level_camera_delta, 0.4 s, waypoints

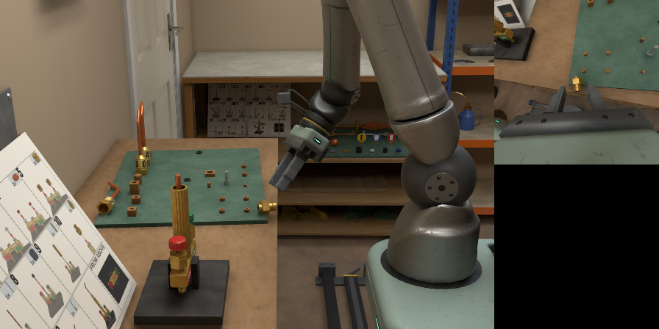R 55 479 1196, -57 77 -29, -21 20 96, 42. Base. Camera 549, -1 35 94, 100 2 0

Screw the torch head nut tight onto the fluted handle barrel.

R474537487501498499500
